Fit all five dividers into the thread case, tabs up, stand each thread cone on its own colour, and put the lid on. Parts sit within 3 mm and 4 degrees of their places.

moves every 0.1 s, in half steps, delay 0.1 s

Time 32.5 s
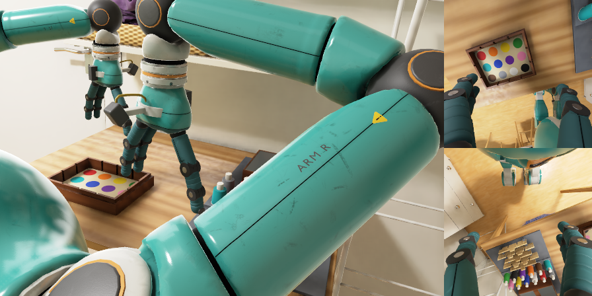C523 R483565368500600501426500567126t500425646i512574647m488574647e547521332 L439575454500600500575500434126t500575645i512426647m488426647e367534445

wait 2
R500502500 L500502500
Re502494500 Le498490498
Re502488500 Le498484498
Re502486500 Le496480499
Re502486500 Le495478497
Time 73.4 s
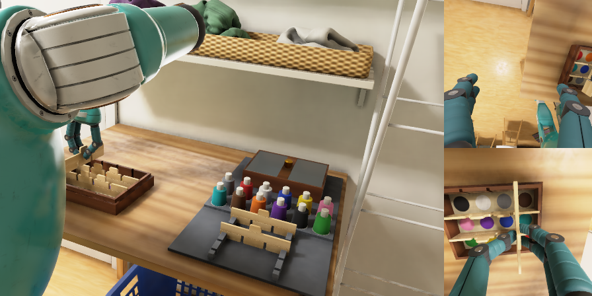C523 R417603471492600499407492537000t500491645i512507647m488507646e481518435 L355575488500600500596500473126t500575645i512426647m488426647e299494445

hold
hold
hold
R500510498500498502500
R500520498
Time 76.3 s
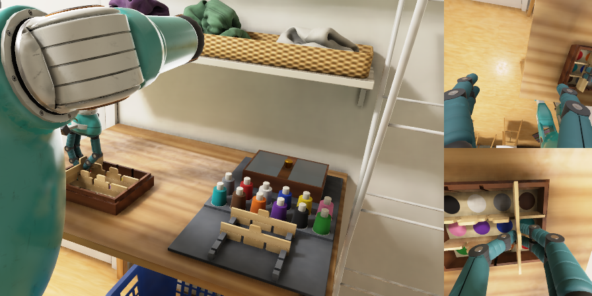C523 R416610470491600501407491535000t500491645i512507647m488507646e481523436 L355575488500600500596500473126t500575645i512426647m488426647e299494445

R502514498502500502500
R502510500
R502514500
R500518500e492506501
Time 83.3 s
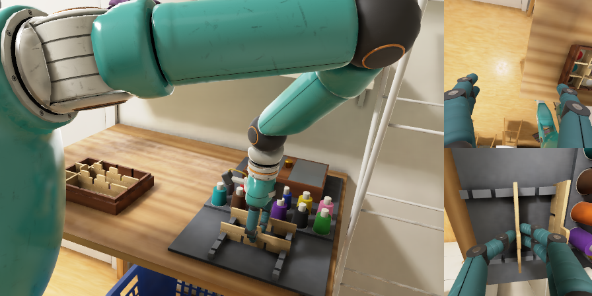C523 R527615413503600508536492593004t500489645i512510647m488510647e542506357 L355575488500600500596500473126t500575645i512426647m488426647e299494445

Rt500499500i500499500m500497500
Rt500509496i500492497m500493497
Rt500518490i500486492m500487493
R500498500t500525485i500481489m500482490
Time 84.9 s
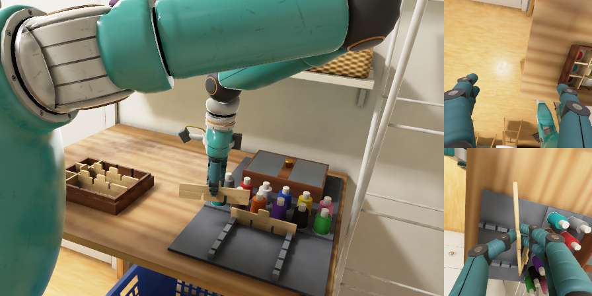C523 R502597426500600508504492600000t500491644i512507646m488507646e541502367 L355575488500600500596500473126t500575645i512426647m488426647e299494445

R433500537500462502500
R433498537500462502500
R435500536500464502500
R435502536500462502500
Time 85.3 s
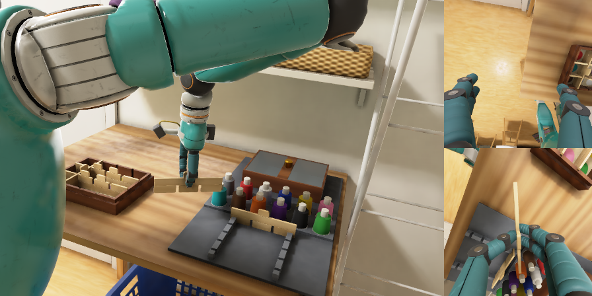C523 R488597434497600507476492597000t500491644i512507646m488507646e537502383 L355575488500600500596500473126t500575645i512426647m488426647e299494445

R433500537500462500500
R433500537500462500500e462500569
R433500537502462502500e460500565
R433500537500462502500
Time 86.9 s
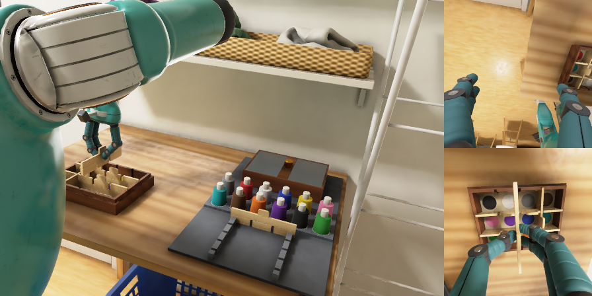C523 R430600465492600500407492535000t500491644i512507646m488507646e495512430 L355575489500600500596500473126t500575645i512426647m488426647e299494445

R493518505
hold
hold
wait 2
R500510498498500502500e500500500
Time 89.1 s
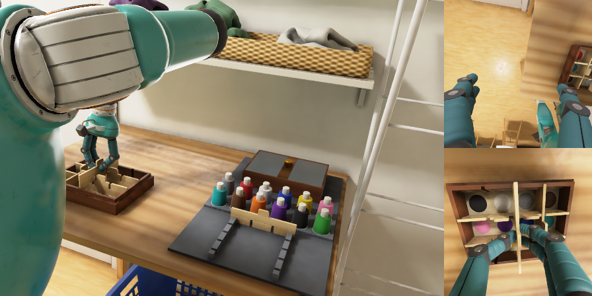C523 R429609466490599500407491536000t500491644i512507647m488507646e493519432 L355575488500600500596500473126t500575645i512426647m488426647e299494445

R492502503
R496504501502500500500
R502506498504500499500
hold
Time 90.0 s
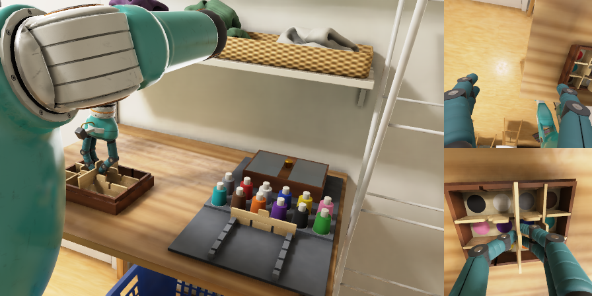C523 R428610466490600501407490536000t500491644i512507647m488507646e492519432 L355575488500600500596500473126t500575645i512426647m488426647e299494445

R502512498
R504508499
R502514500
R500520500
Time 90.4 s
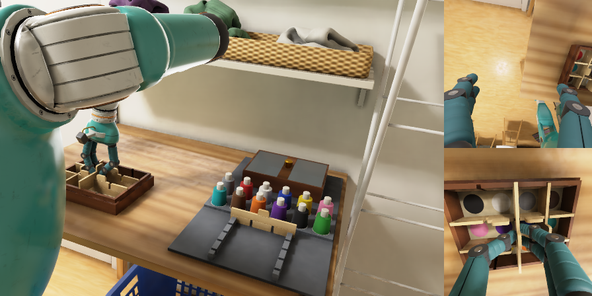C523 R428612466489599503407488535000t500492644i512507647m488507646e493521432 L355575488500600500596500473126t500575645i512426647m488426647e299494445

R500518500
R500512500
R500506500
hold
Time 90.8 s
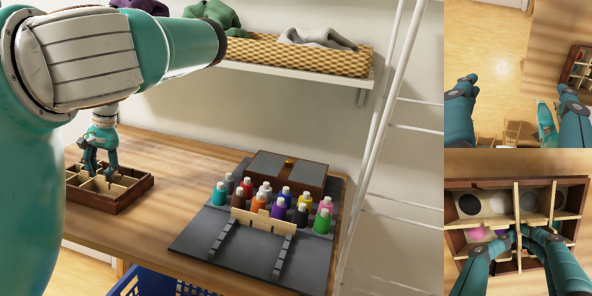C523 R428616466489599503407489535000t500491644i512507646m488507646e493523432 L355575488500600500596500473126t500575645i512426647m488426647e299494445

hold
Rt500511495i500490496m500490496
Rt500499500i500499500m500499500
Rt500499500i500501500m500501500
Rt500498500i500503500m500503500
Rt500497500i500504500m500504500
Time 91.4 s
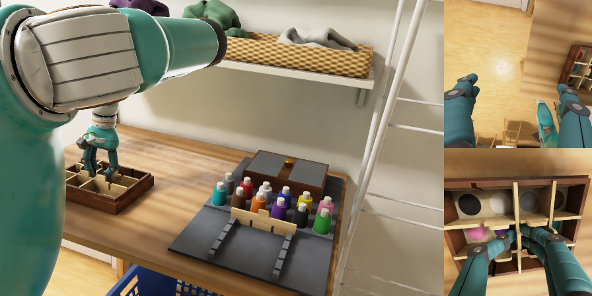C523 R428616466489599503407489535002t500489645i512509647m488508647e493523432 L355575488500600500596500473126t500575645i512426647m488426647e299494445

Rt500495500i500506500m500506500
R500500500
Rm500503500
hold
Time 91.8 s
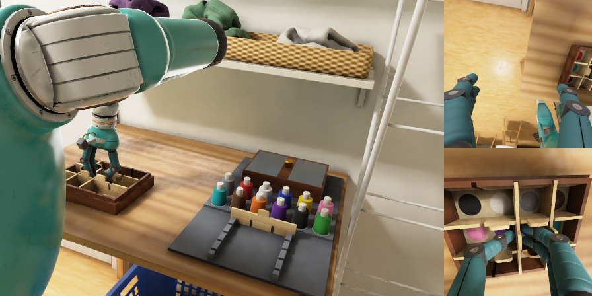C523 R428616466489599503407489535012t500485645i512514647m488514647e493523432 L355575488500600500596500473126t500575645i512426647m488426647e299494445

hold
R500488500
R500468500e504474499
R510448498500502500500e515458494
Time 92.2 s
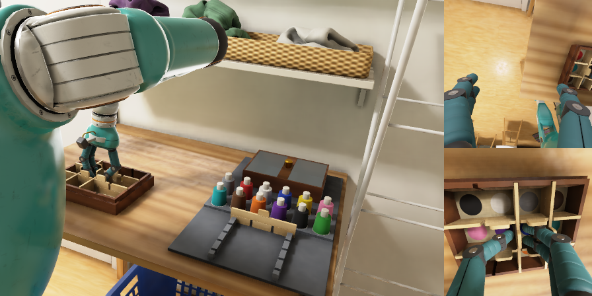C523 R428614466489599503407489535014t500484645i512515647m488515647e493523432 L355575489500600500596500473126t500575645i512426647m488426647e299494445

R527438492
R548442482500510500500
R569460473500524500500
R579476472498534500500
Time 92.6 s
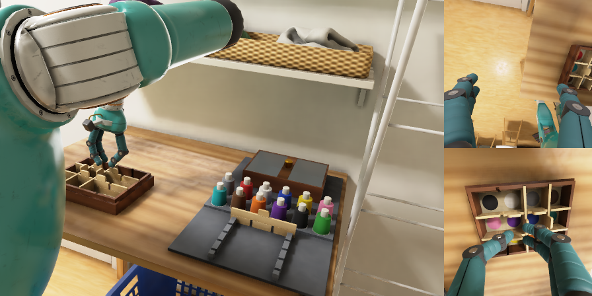C523 R436602463489599504409488541014t500484645i512515647m488515647e499513429 L355575488500600500596500473126t500575645i512426647m488426647e299494445

R579488472498536498500e556474459
R575496472498538498500
R573498474500538498500
R575500474500538498500
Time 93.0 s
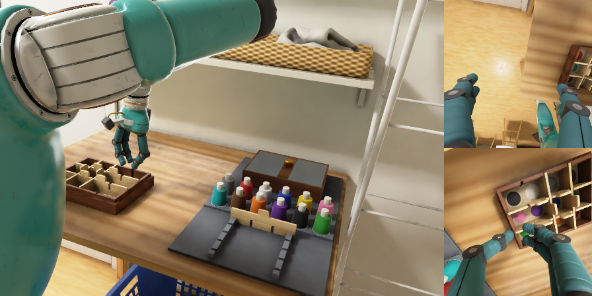C523 R453600457491599506424489564014t500484645i512515647m488515647e513508419 L355575488500600500596500473126t500575645i512426647m488426647e299494445

R575500474500538498500
R575500472498538500500
R573500472498538500500e539488449
R573502472498538498500
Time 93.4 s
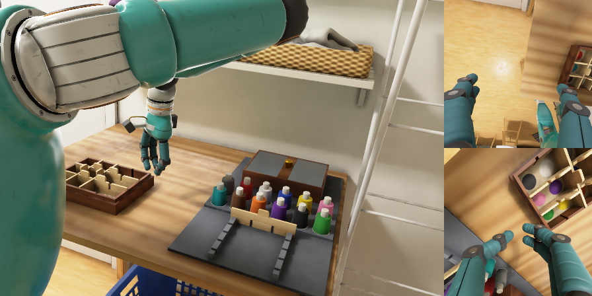C523 R469600451493599508445490583014t500484645i512515647m488515647e524507408 L355575488500600500596500473126t500575645i512426647m488426647e299494445

R573500474500538498500
R575500474500538498500
R575500474498538498500
R573500474498538498500
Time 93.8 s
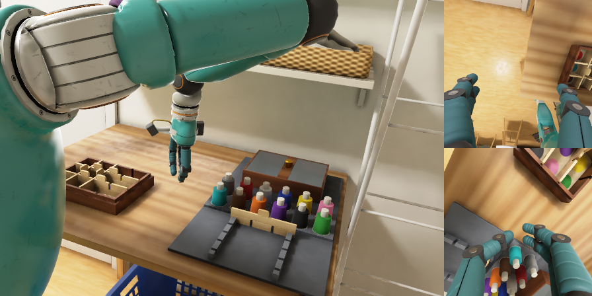C523 R485600446497600509471490595014t500484645i512515647m488515647e532505396 L355575488500600500596500473126t500575645i512426647m488426647e299494445

R573500474500538500500
R573500474500538500500e521490442
R575500472498538498500
R575500474498538498500
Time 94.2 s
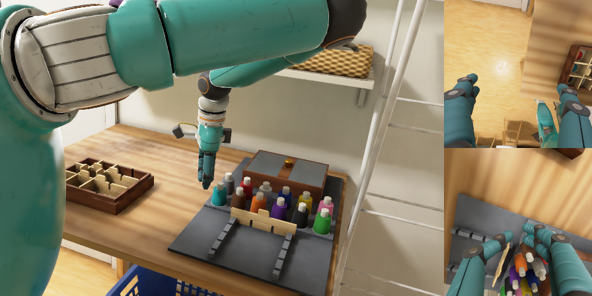C523 R503599439500600509503491600014t500484645i512515647m488515647e538503380 L355575488500600500596500473126t500575645i512426647m488426647e299493445

R573502474498536500500
R575502474500536500500
R581502473500536498500
R581506471498528498500
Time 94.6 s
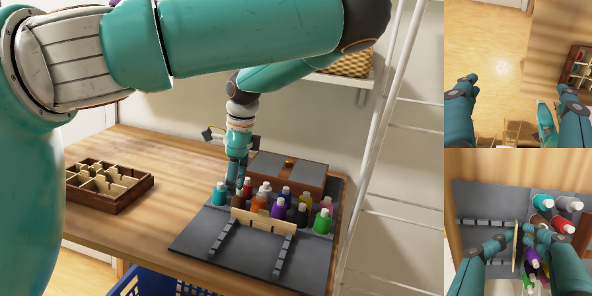C523 R517600434502600508526492596014t500484645i512515647m488515647e541503372 L355575488500600500596500473126t500575645i512426647m488426647e299494445

R575510474500514500500
R562518480500506500500
R539524488
R519524493
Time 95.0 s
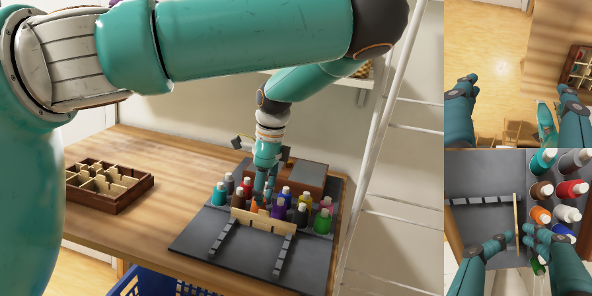C523 R532603429502600507536492593014t500484645i512515647m488515647e542504363 L355575488500600500596500473126t500575645i512426647m488426647e299493445

hold
hold
hold
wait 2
R500512500500498500500
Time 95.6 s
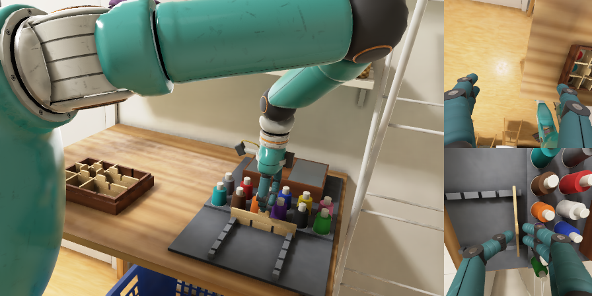C523 R534605428503600507536492593014t500484645i512515647m488515647e542505363 L355575488500600500596500473126t500575645i512426647m488426647e299493445

R500526500e500504514
R500538500e499508522
R500540502e499512522
R500534500
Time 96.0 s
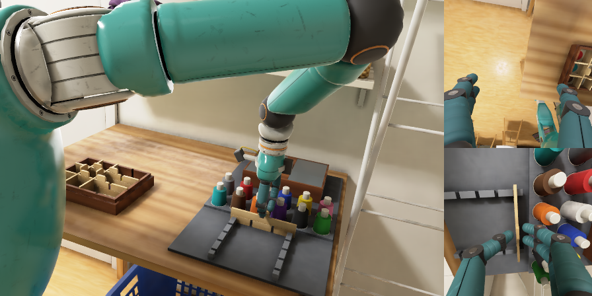C523 R534610429503600507535492593014t500484645i512515647m488515647e542506366 L355575488500600500596500473126t500575645i512426647m488426647e299494445

R500522500
R500512498
hold
hold
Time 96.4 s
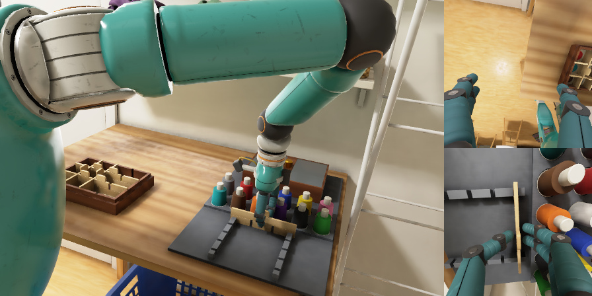C523 R534615429503600507535492593014t500484645i512515647m488515647e542508369 L355575488500600500596500473126t500575645i512426647m488426647e299493445

Rt500503501i500495500m500495500
Rt500504501i500494500
Rt500504501i500494500m500494500
Rt500506500i500493500m500494500
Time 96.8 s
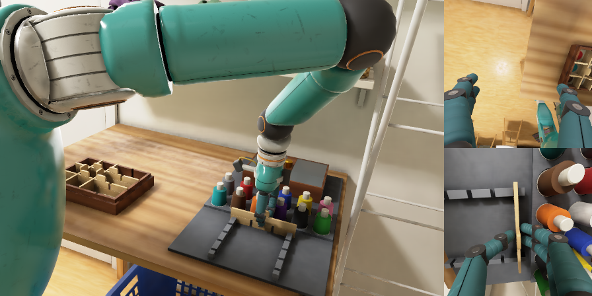C523 R534615429503600507535492593007t500487646i512511647m488511647e542508369 L355575488500600500596500473126t500575645i512426647m488426647e299493445

Rt500506500i500494500m500494500
Rt500502499i500498499m500499499
Rt500511494i500491495m500492496
Rt500520489i500485492m500485492
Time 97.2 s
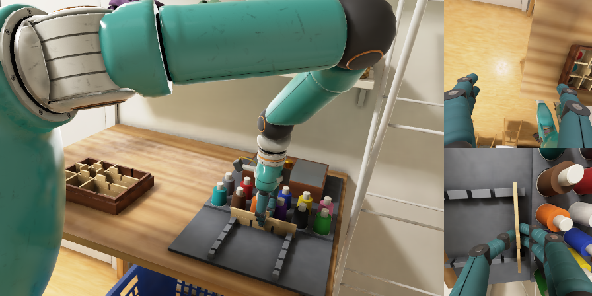C523 R534615429503600507535492593002t500489646i512508648m488508647e542508369 L355575488500600500596500473126t500575645i512426647m488426647e299493445

R500498500t500525485i500480489m500481490
R500482500
R498460500
R496440503t500523487
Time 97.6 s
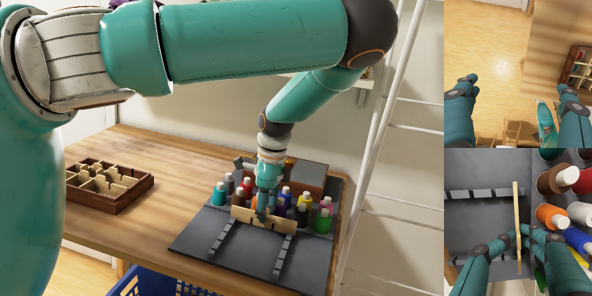C523 R534613429503600507535492593000t500491645i512507646m488507646e542508368 L355575489500600500596500473126t500575645i512426647m488426647e299493445

R489432506
R464436514500496500500
R435450522500490500500
R425472526500478500500
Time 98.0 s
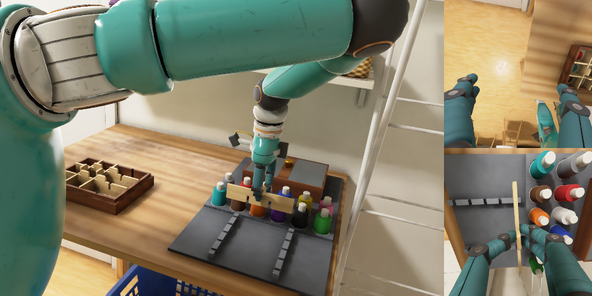C523 R528599430503600508534492594000t500491645i512507646m488507646e542503363 L355575488500600500596500473126t500575645i512426647m488426647e299493445

R427490526500468500500e493492544
R433498525500462502500
R437500524498462502500
R439502522498462502500
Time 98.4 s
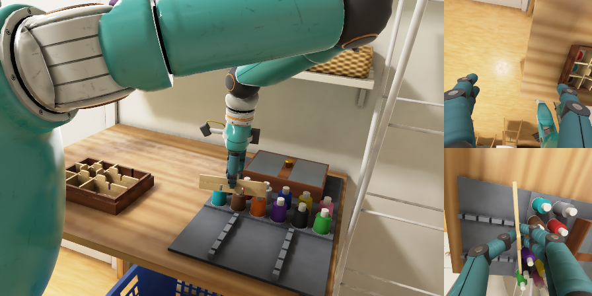C523 R513597436500600508510492599000t500491645i512507646m488507646e540502371 L355575488500600500596500473126t500575645i512426647m488426647e299493445

R439500522500462502500
R439500522500464502500
R439500522500464502500
R439500522500462502500e481498549
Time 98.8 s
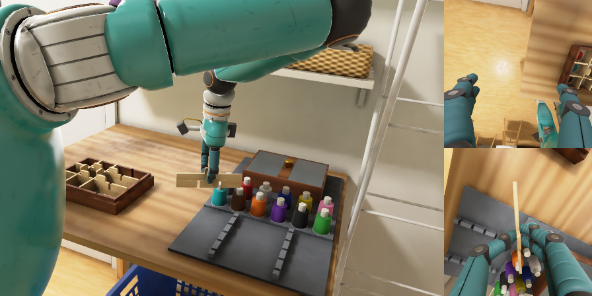C523 R499597441497600507483492598000t500491645i512507646m488507646e538503381 L355575488500600500596500473126t500575645i512426647m488426647e299493445

R441500521500462500500
R439500522500464500500
R439500522500464502500
R439500522500464502500
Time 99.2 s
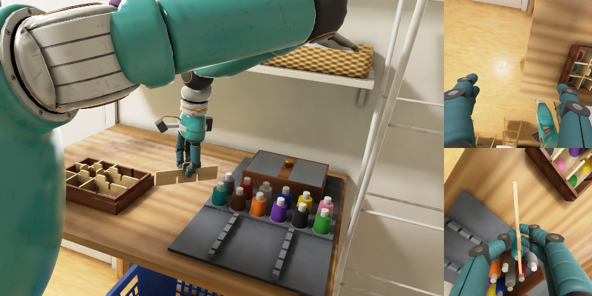C523 R486597445495600506457493590000t500491645i512507646m488507646e534503392 L355575488500600500596500473126t500575645i512426647m488426647e299493445

R439500522500462502500
R439500522500462500500e466502552
R439500524500464500500e464500552
R439500524500464502500e463504548
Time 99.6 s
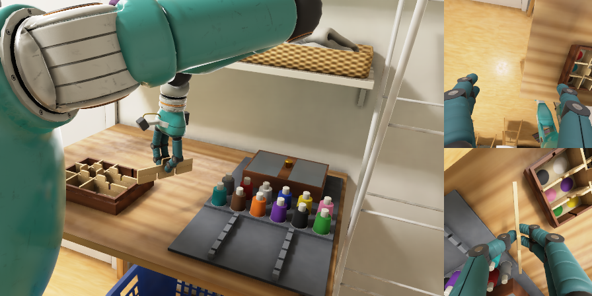C523 R471597451493600504431492572000t500491645i512507646m488507646e525504405 L355575489500600500596500473126t500575645i512426647m488426647e299494445

R439500522500462502500
R439498522500462500500
R437502522500464500500
R433502525500466502500
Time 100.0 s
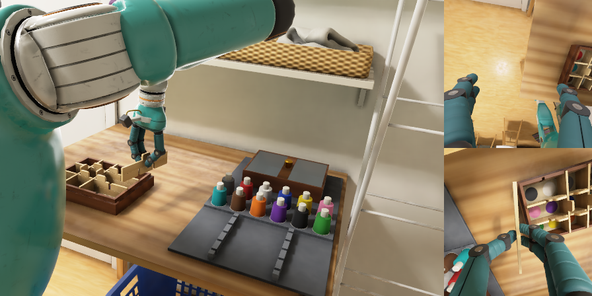C523 R459597455492600502416492553000t500491645i512507646m488507646e519506413 L355575488500600500596500473126t500575645i512426647m488426647e299494445

R429504525500468502500
R431510525500480500500e442512545
R439516522500492500500e445512539
R460524514e464516526
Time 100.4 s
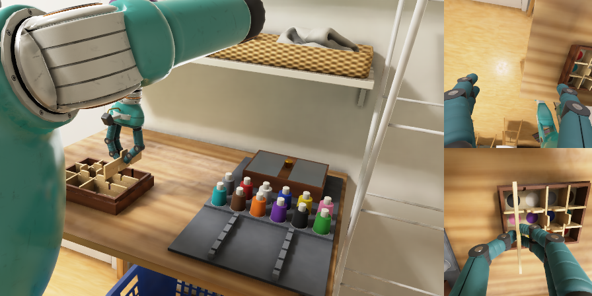C523 R444598460492600500407492536000t500491645i512507646m488507646e508509423 L355575488500600500596500473126t500575645i512426647m488426647e299494445

R481528507
R494518503
hold
R500500500
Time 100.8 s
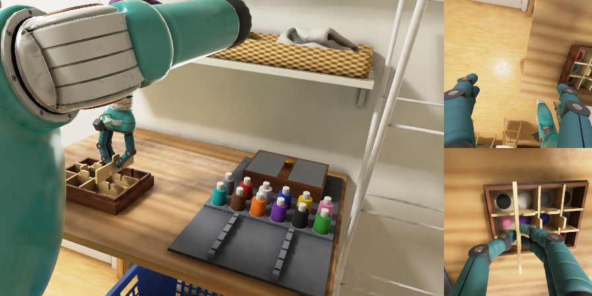C523 R440602462491600500407492536000t500491645i512507646m488507646e503512427 L355575488500600500596500473126t500575645i512426647m488426647e299494445

hold
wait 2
R500512498
R499522496
R500522498
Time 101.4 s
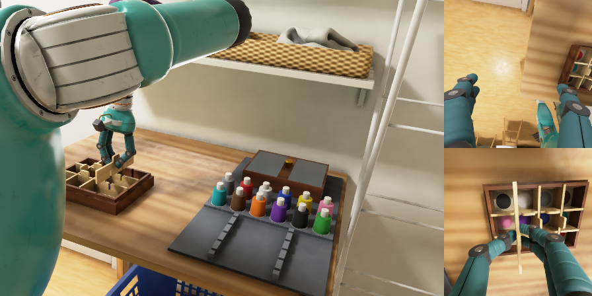C523 R440603462491600500407492536000t500491645i512507646m488507646e503513427 L355575488500600500596500473126t500575645i512426647m488426647e299494445

R500514500
R500510502
R500508500
R502506500
